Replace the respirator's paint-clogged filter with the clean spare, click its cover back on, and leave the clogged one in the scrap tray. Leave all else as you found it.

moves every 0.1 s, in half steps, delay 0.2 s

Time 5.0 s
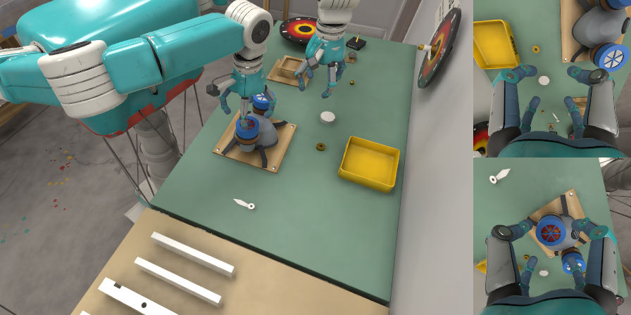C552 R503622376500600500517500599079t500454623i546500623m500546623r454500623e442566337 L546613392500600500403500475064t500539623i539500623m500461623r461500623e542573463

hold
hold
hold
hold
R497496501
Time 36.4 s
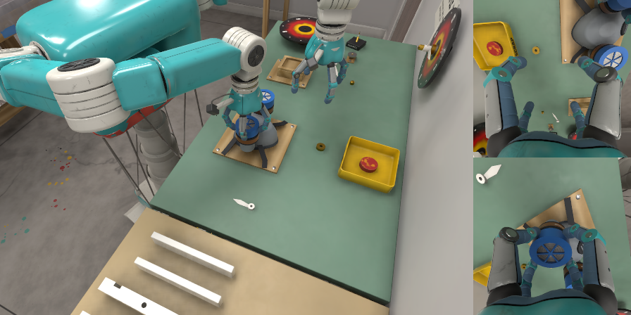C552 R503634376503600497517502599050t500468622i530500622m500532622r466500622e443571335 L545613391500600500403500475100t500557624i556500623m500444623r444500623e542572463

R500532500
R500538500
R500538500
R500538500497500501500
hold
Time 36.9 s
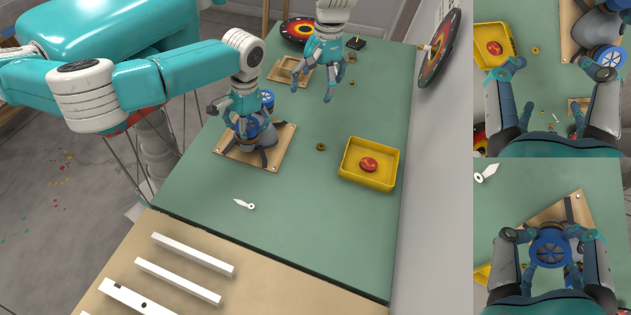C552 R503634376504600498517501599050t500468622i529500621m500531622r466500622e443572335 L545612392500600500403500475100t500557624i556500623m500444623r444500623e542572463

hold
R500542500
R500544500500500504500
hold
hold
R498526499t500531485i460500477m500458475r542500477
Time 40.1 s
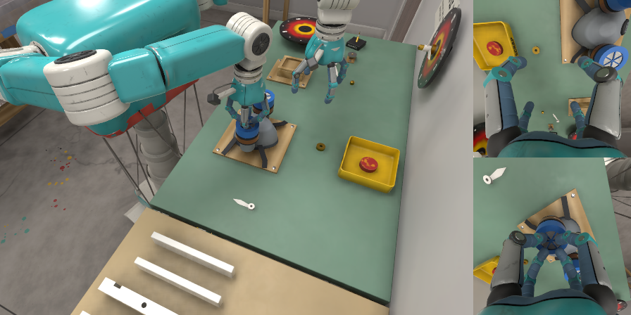C552 R503627376500600500517500599027t500478622i519500621m500519621r481500621e443569337 L545613391500600500403500475100t500557624i556500623m500444623r444500623e542572463

R497522501
R497530501m500502501r498500501
R498536499i502500501m500503501
R500540500t500498501r497500501
R500542500i501500501m500501501r499500501
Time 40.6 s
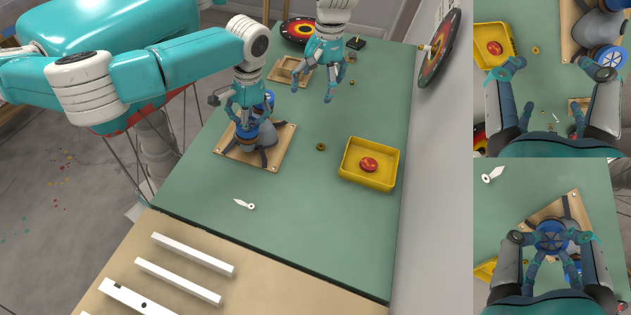C552 R503628376501600499517500598034t500476622i524500622m500523622r477500622e443569337 L545612391500600500403500475100t500557624i556500623m500444623r444500623e542572463

Rt500503500i495500499m500494499r506500499
Rt500508497i487500495m500487495r513500495
Rt500514494i479500491m500479490r521500490
R499534502t500514495i481500491m500481491r519500491
R501510512t500503500i497500498m500496498r503500498
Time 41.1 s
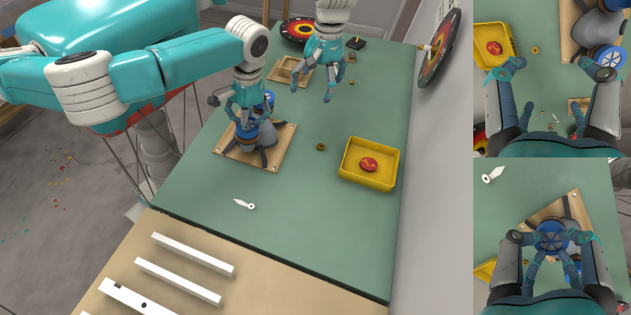C552 R503628376501600499518501598030t500477621i521500621m500520621r480500621e443569337 L545613392500600500403500475100t500557624i556500623m500444623r444500623e542573463

R500486513t500484507i520500507m500520507r480500507
R498478508t500472508i533500508m500532508r467500508
R496484500t500475505i530500506m500530506r470500506
Rt500486501
R499500502
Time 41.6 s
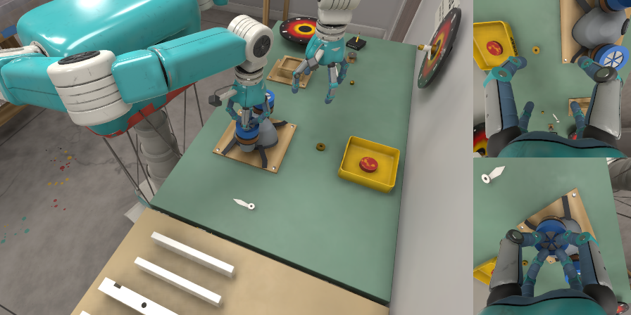C552 R503627376499600499517501599036t500473622i522500621m500522621r478500621e443569337 L545613391500600500403500475100t500557624i556500623m500444623r444500623e542573462

R499508502
R499516502
R499520502
R497520501
R497512501
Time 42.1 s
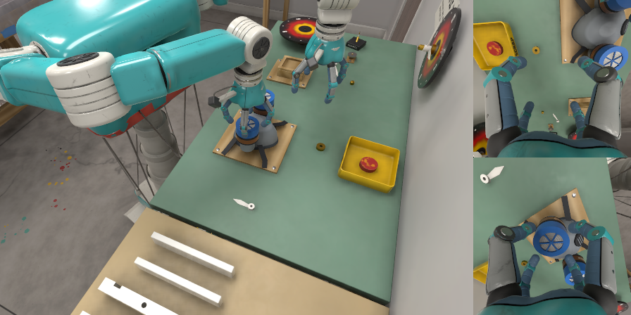C552 R503629376500600500517500599068t500459623i541500623m500541623r459500623e443570337 L545613391500600500403500475100t500557624i556500623m500444623r444500623e542572463

hold
hold
Rt500504500i496500500m500496500r504500500
Rt500505500i495500500m500495500r505500500
Rt500505500
Rt500505500i495500500m500495500r505500500
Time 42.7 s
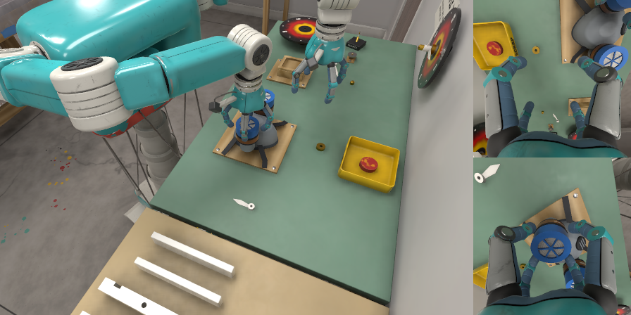C552 R503632376500600500517500599065t500461623i540500623m500539623r461500623e443571336 L545613391500600500403500475100t500557624i556500623m500444623r444500623e542572463

Rt500505500i495500500m500495500r505500500
Rt500499500i495500500m500495500
Rt500499500i495500500m500495500r499500500
Rt500505499i495500499m500495499r506500499
Rt500515496i482500494m500482494r519500494
Rt500523492i471500487m500471487r531500487
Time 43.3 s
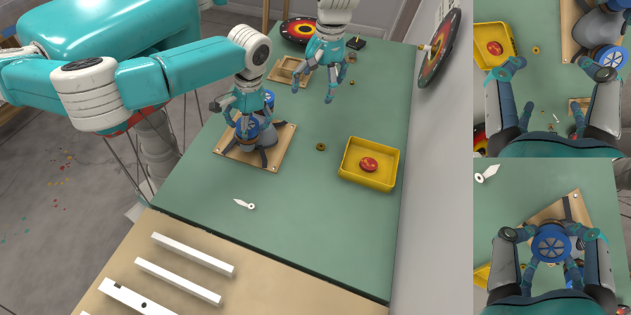C552 R503632376500600500517500599056t500463623i534500623m500533623r465500623e443571336 L545613391500600500403500475100t500557624i556500623m500444623r444500623e542572463

Rt500524490i468500484m500468484r533500485
Rt500524491i468500485
Rt500523491m500469485r532500486
R499494502i469500486
R499492502
R499490502
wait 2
R499496502t500512497i483500495m500483495r517500495
R499498502t500501500i499500500m500499500r501500500
Rt500499500i501500500m500501500r499500500
R499496502t500498500i502500500m500502500r498500500
R497490501t500497500i503500500m500503500r497500500
R497478501t500492500i508500500m500510500r492500500
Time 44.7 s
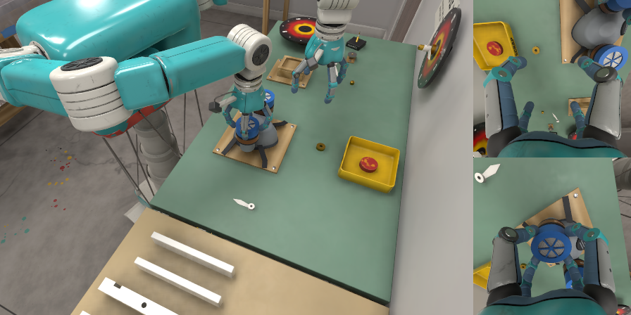C552 R503632376500600500517500599055t500464623i534500623m500533623r465500623e443571336 L545613391500600500403500475100t500557624i556500623m500444623r444500623e542572463

R497460501t500484500i517500500m500518500r484500500
R495444497t500478500i523500500m500524500r477500500
R481428484t500482500i520500500m500520500r480500500
R465420472
R445430458
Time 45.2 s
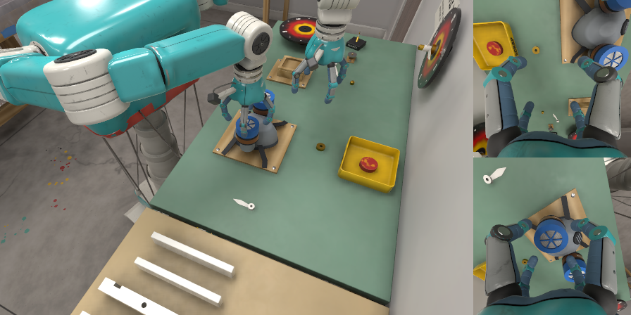C552 R503624376500600500517500599087t500448623i549500624m500549624r451500624e442567337 L545613391500600500403500475100t500557624i556500623m500444623r444500623e542573463

R434446448t500499500
R434458444
R440466449
R452476461
R464482474
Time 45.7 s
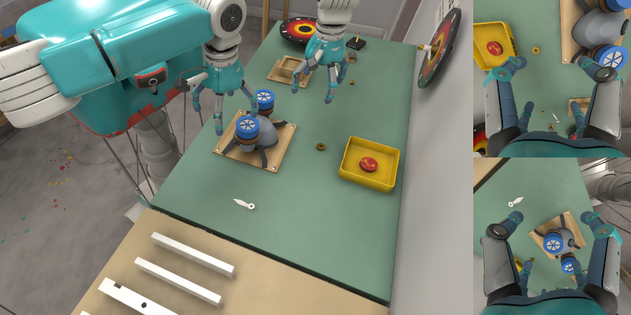C552 R489608364500600500517500598109t500438623i561500623m500561623r438500623e428559326 L545613391500600500403500475100t500557624i556500623m500444623r444500623e542573463

R480490486
hold
hold
hold
hold
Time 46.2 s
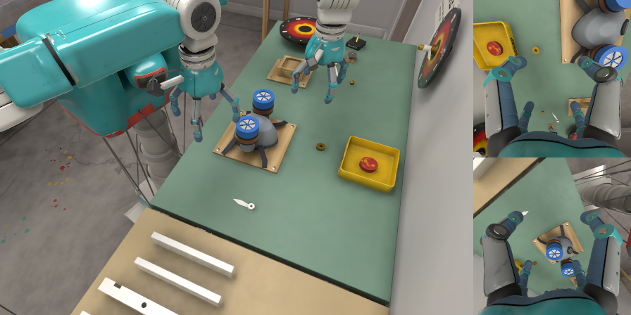C552 R481605358500600500517500598109t500438623i561500623m500561623r438500623e420557320 L545613391500600500403500475100t500557624i556500623m500444623r444500623e542573463

hold
hold
hold
hold
hold
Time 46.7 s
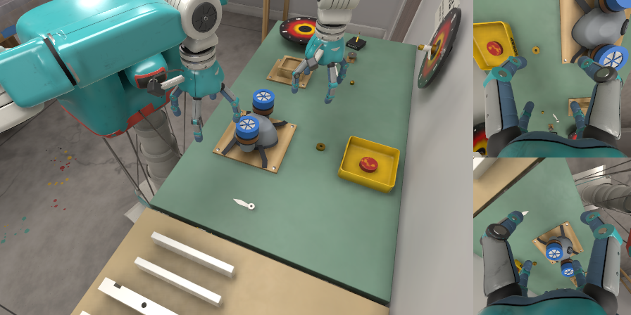C552 R482605358499600500517500598109t500438623i561500623m500561623r438500623e420557320 L545613391500600500403500475100t500557624i556500623m500444623r444500623e542573463

hold
hold
hold
hold
hold
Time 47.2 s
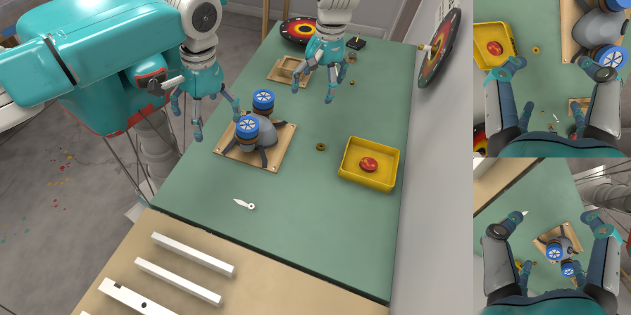C552 R482605358499600500517500598109t500438623i561500623m500561623r438500623e420557320 L545613391500600500403500475100t500557624i556500623m500444623r444500623e542573463

done
